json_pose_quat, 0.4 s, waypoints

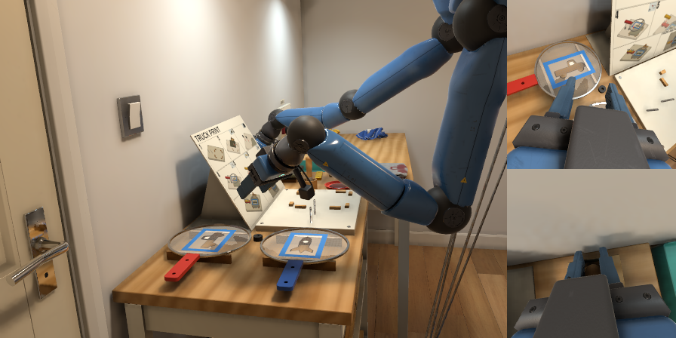R 779 -477 52, 61 -1 -79, -1 -100 0, 27. L 551 201 159, 65 -44 -62, -56 -83 0, 52. Base. Camera 257 1170 443, 28 -93 -23, -96 -27 -6
{"right": {"position": [0.779, -0.477, 0.052], "rotation": [0.001, 0.946, -0.004, 0.323], "gripper": 0.027}, "left": {"position": [0.551, 0.201, 0.159], "rotation": [0.129, 0.861, -0.265, 0.414], "gripper": 0.052}, "base": [0.000, 0.000, 0.000]}

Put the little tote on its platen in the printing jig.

{"right": {"position": [0.777, -0.477, 0.134], "rotation": [0.002, 0.948, -0.004, 0.317], "gripper": 0.000}, "left": {"position": [0.550, 0.201, 0.224], "rotation": [0.129, 0.862, -0.264, 0.414]}}
